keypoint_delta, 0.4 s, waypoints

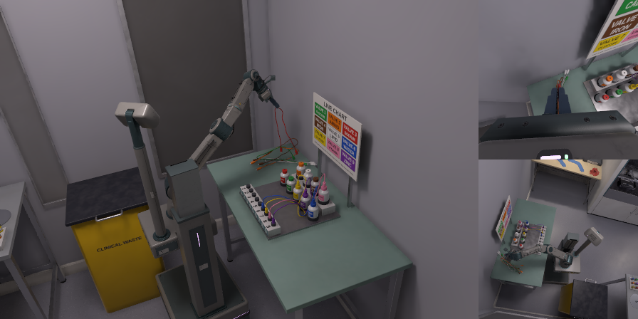R 135 908 2012, 59 81 3, 6 -1 -100, 3. Base. Camera 1295, -4 53 85, 100 9 0

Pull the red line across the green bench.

R476454503500500498500500506 B500500500
